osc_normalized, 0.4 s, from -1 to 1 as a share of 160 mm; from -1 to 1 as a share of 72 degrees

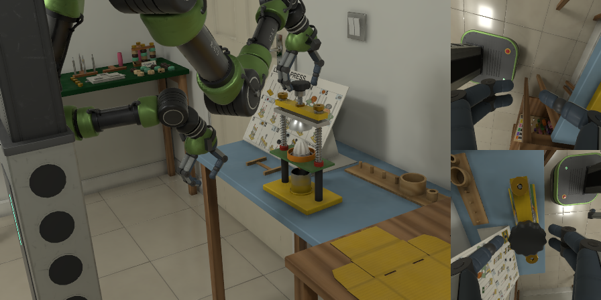R 602 136 343, -3 0 -100, -100 0 3, 68, tips 0 -43 145, 12 42 147, -12 43 147. L 303 155 122, 0 0 -100, 99 13 0, 34, tips 0 27 130, 12 -25 131, -12 -25 131. Base. Camera -228 -1056 732, 41 83 -37, 88 -47 -7

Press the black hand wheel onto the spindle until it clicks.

[-0.004, -0.004, 0.061, 0.000, 0.000, 0.000, -0.11, 0.000, 0.000, 0.000, 0.000, -0.007, 0.000, 0.000, 0.000, 0.000, 0.000, 0.000, 0.000, 0.000, 0.000, 0.000, 0.46, 0.000, 0.000, 0.000, 0.000, 0.000, 0.000, 0.000, 0.000, 0.000, 0.000, 0.000, 0.000]
